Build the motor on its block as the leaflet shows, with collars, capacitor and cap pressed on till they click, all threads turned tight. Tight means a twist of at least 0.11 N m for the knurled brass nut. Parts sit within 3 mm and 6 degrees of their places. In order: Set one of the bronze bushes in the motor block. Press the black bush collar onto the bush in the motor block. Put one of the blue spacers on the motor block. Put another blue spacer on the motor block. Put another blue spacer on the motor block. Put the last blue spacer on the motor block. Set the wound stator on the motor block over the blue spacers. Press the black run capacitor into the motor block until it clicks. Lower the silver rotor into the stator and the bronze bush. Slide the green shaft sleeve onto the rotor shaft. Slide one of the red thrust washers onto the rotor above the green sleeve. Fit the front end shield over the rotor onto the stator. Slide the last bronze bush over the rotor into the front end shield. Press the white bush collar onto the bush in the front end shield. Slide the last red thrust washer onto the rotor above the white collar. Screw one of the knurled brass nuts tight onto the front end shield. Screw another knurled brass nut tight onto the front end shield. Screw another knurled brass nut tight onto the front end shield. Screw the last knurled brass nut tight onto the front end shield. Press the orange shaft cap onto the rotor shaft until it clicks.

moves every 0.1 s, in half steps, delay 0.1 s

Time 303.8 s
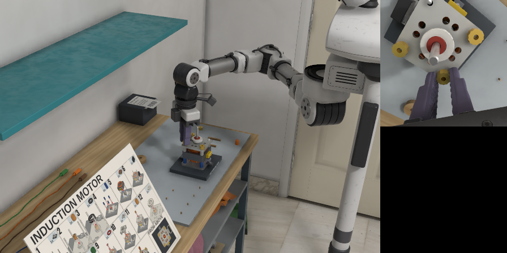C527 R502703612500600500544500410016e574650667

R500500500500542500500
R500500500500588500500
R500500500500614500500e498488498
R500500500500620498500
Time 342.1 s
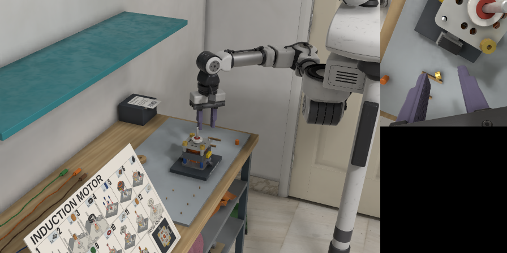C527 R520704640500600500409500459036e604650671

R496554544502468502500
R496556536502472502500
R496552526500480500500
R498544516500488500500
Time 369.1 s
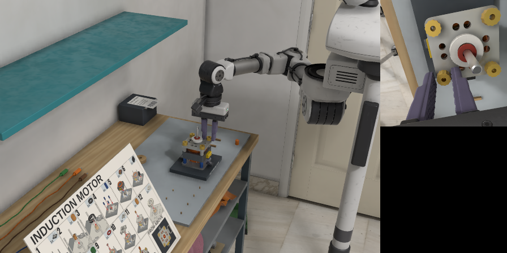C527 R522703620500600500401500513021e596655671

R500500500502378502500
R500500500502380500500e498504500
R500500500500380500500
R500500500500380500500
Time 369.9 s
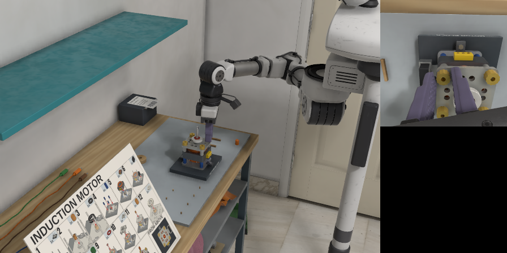C527 R522703620500600500507500400021e595658671

R500502500500428500500
R500502500500472500500
hold
hold
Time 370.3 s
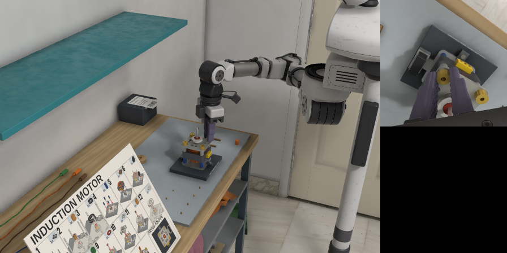C527 R522704620500600500538500408016e595660671

hold
R500500500500508500500
R500500500500550500500e500492500
R500500500500594500500
R500500500500616500500e500492500
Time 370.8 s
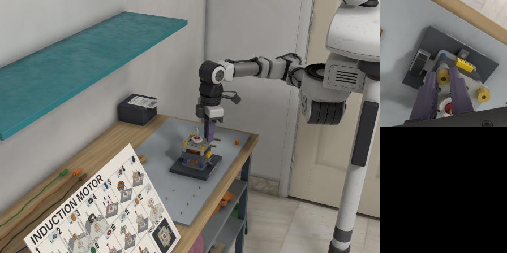C527 R522704620500600500515500401016e595659671

R502500500500620498500
R502500500498620498500e502486500
R500500500498620500500
R500500498500622500500
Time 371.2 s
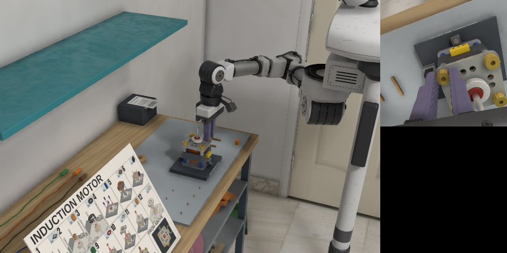C527 R522704620500600500426500433016e595656671

R500500498500622500500e498494500
R500500498498620500500e502486500
R500500498498620500500
R500500498498620500500
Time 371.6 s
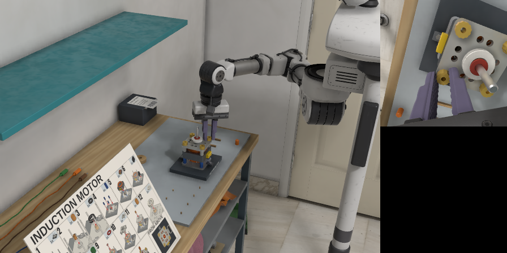C527 R522704620500600501400500504016e596654671

R500500498498620500500e502490500
R500500498498620500500
R498500498498622500500e502484500
R498500498498622500500
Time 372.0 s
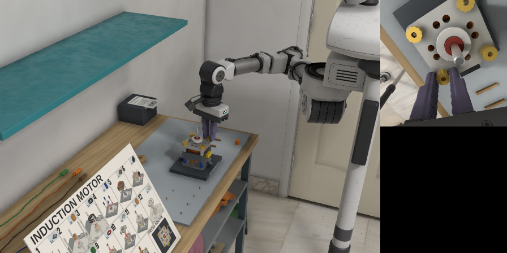C527 R522704620500600501440499580016e596652671

R498500498498620500500
R498500500498620500500e502488500
R498500500498622500500
R498500500498622500500e504486500
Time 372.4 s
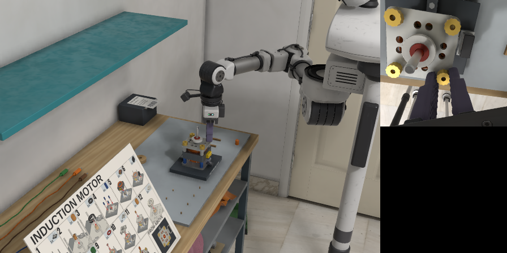C527 R522704620500600500524500597016e596649671

R498500500498620500500
R498500500500620500500e502484500
R498500500500622500500
R498500500500622500500e500478498
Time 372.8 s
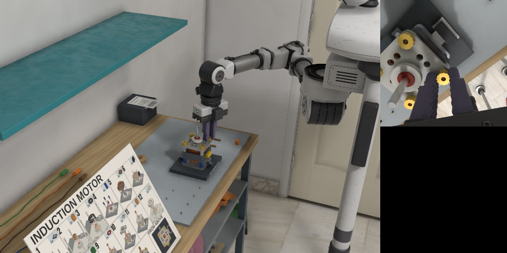C527 R522704620500600500590500543016e596647671

R500500500500620500500
R500500500500620500500
R500500500498612500510e504484498
R500500500498572500505
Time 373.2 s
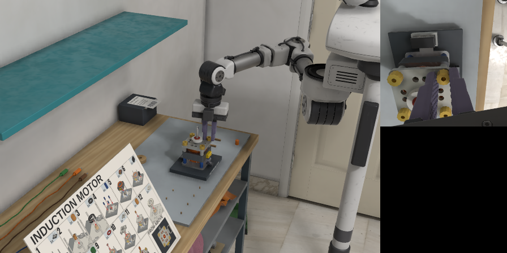C527 R522704620500600500591500458016e597643671

R500500500500528500500
hold
hold
hold
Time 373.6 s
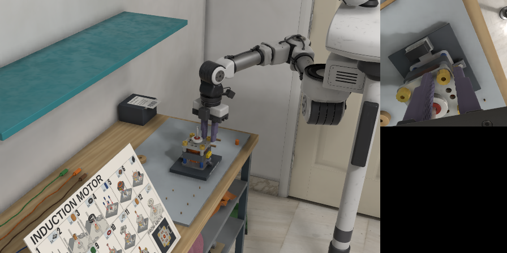C527 R522704620500600500580500439021e597642671

hold
hold
R500500500500450500500
R500500500500402500500e500512502
R500500500500382500500
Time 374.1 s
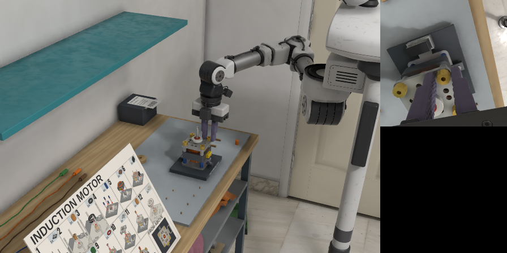C527 R522704620500600500598500480021e597643671

R500500500502380500500
R500500500502378502500e500520502
R500500500500378500500
R500500502500380500500e498512500
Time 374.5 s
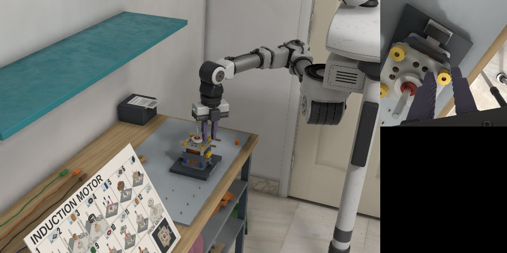C527 R522704620500600500584500555021e596648671

R500500500500380500500
R500500500502378502500e498514500
R500500500502378502500
R500500500500380500500e498510500
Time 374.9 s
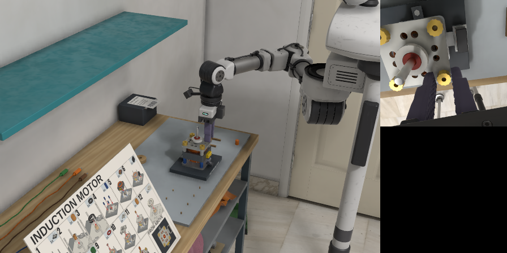C527 R522704620500600500510500599021e596651671

R500500500500380500500
R500500500502380500500e496510500
R500500500502378500500
R500500500500378500500e500510502
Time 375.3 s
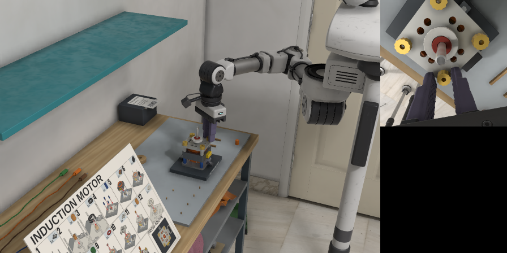C527 R522704620500600500429500571021e595653671

R500500500500380502500
R500500502500380502500e502506500
R500500500502380500500
R500500500502380500500
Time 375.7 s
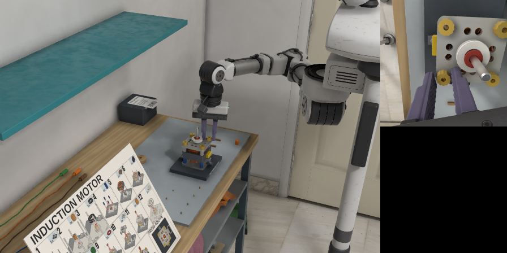C527 R522704620500600500400500491021e595655671

R500500500500378502500e502510500
R500500500500378502500
R500500500502380500500e498502500
R500500500502380500500
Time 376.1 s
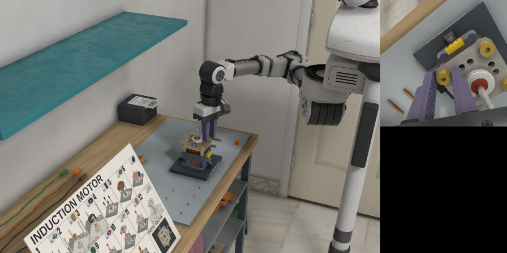C527 R522704620500600500444500417021e595657671

R500500500500378500500
R500502500500378500500e498510500
R500500500500388502488
R500498500500428502500
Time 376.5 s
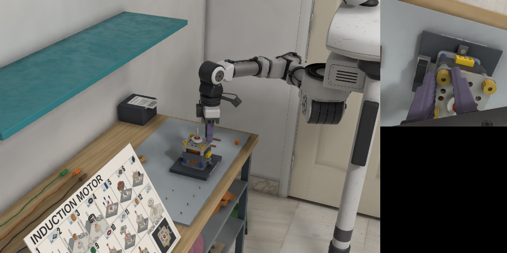C527 R522704620500600500527500404021e595659671

hold
hold
R500500500500508500500
R500500500500550500500e500492500
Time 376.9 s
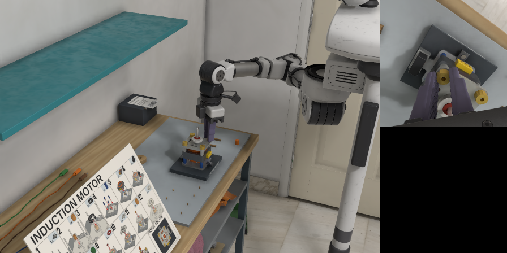C527 R522704620500600500537500407016e595660671

R500500500500594498500
R500500500500616498500e498490500
R500500500500620498500
R500500500500622500500e500490500
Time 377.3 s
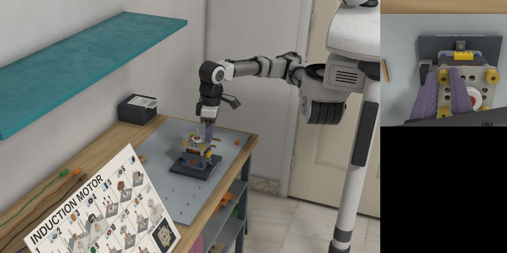C527 R522704620500600500462500407016e595658671

R500500500498622500500
R500500500498620500500e504486500
R500500500498620500500
R500500500500620500500
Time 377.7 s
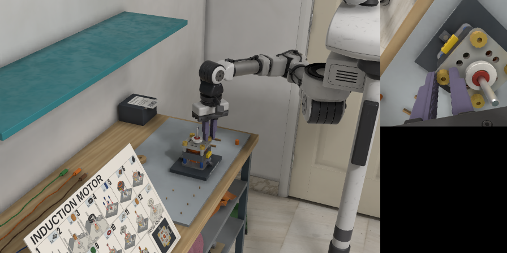C527 R522704620500600500404500471016e596656671

R500500500500622498500e500490502
R500500500498622498500
R500500500498620500500e500488498
R500502500500620500500
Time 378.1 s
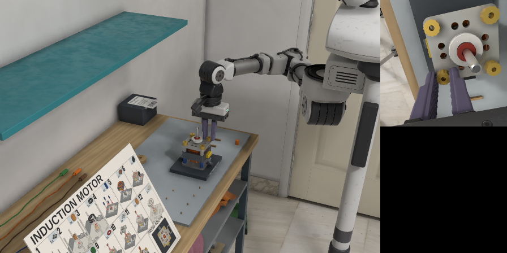C527 R522704620500600500423500564016e596654671

R500502500500622500500e502486500
R500502500500622498500
R500502500498620498500
R498502500498620500500e504484500
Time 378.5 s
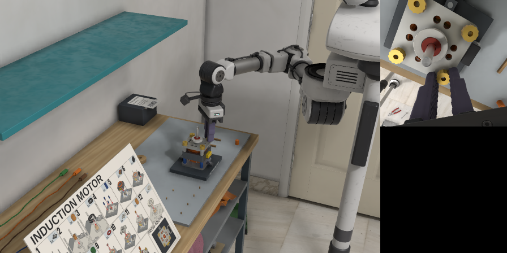C527 R522704620500600500491500600016e596652671

R498502500500622500500
R500502500500622500500
R500500500500620500500
R500502500498620500500e502484498
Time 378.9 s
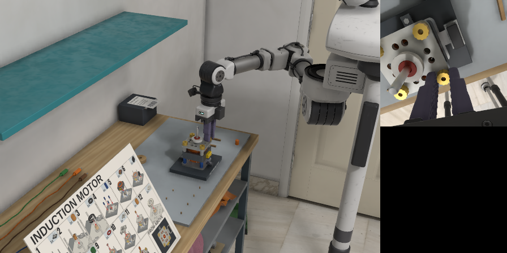C527 R522704620500600500571500570016e596649671

R500502500498620500500
R500502500498622500500
R500502500500622498500e498480498
R500502500500620498500
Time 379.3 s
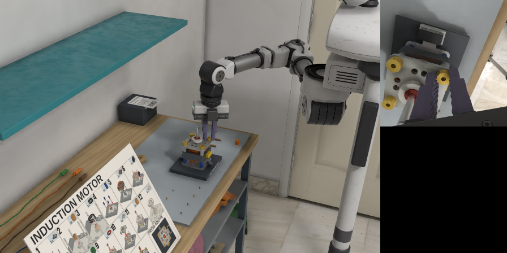C527 R522704620500600500598500478016e596645671

R500502500500612500510
R500502500500572500505
R500500500500528500500
hold
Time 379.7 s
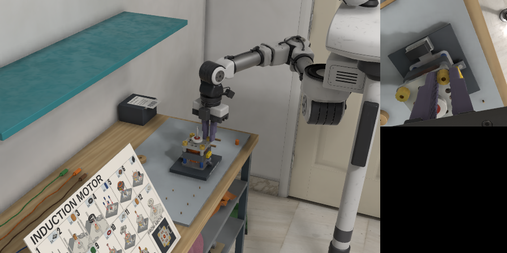C527 R522704620500600500579500439022e597643671

hold
hold
hold
hold
R500500500500452500500e500502500
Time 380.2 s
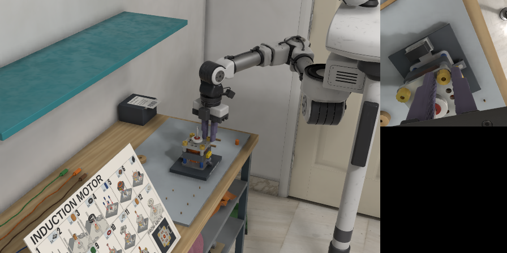C527 R522704620500600500582500442021e597643671

R500500500500406500500
R500500500500386500500
R500500500500384500500e500514502
R500502500500384500500
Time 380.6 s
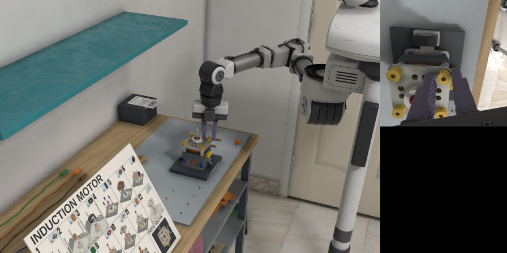C527 R522704620500600500599500511021e596646671

R500500500500384500500
R500500500500384502500e500514500
R500500500500384502500
R500500500502384500500e498512502
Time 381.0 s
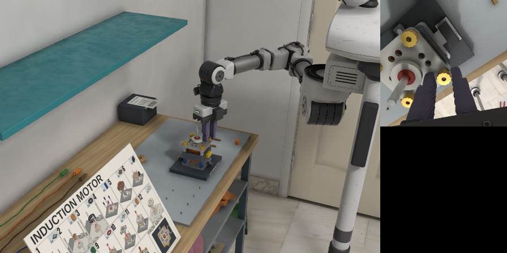C527 R522704620500600499558500582021e597649671

R500500500502384500500
R500500500500384500500e498506500
R500500500500384500500
R500500502500386502500
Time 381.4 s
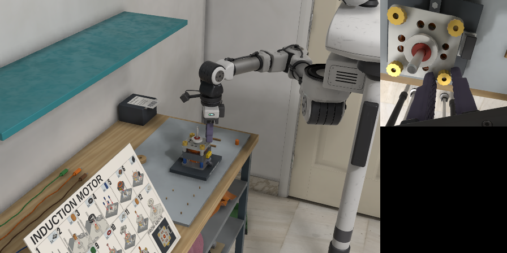C527 R522704620500600500476500597021e596652671

R500500500500386502500e500514500
R500500500502384502500
R500500500502384500500e496504502
R500502500502384500500
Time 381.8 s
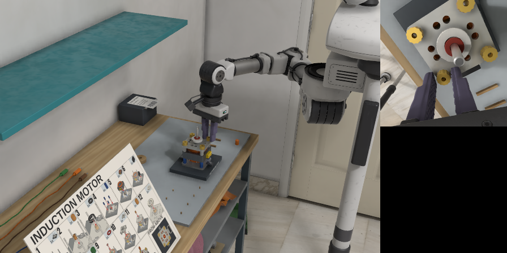C527 R522704620500600500412500547021e596654671

R500500500500384500500e498508500
R500500500500384500500
R500500500500384502500e502506500
R500500500500384502500
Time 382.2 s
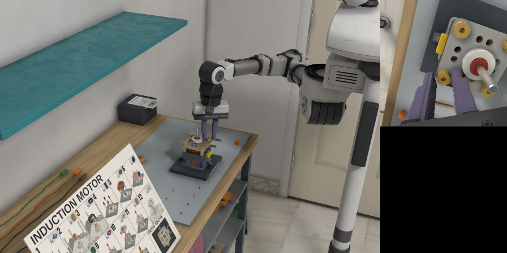C527 R522704620500600500406500465021e596656671

R500500500502384500500
R500500500502384500500e496508500
R500500500500384502500
R500500500500384502500e504502500
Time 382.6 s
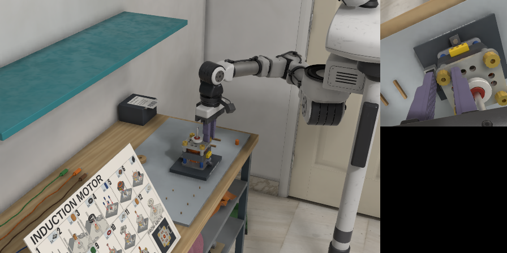C527 R522704620500600500465500406021e595658671

R500500500500392500486
R500500500500432500500
R498500500500474500500
hold
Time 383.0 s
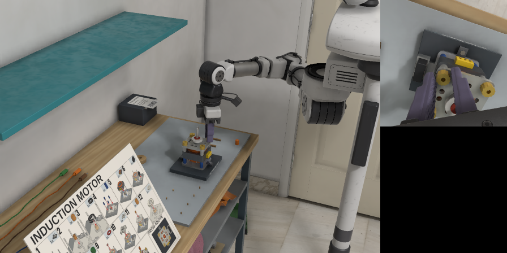C527 R522704620500600500516500401019e595659671

R500500500
hold
R500500500500508500500
R500500500500548500500
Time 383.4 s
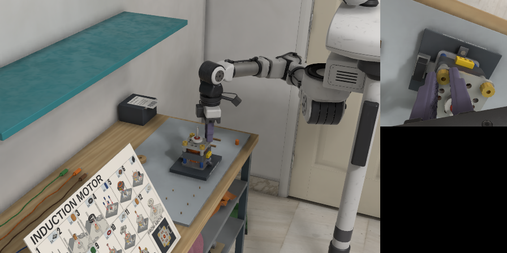C527 R522704620500600500514500401016e595659671

R500500500500590500500e500494500
R500500500500610500500
R500500500500612500500e500492500
R500500500500614500500
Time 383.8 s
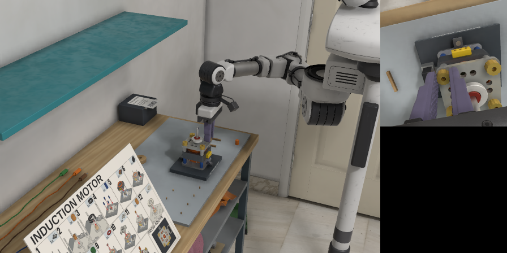C527 R522704620500600500445500417016e595658671

R500500500498614498500e502486500
R500500500498614498500
R500500498500614500500
R500500498500614500500e502492502
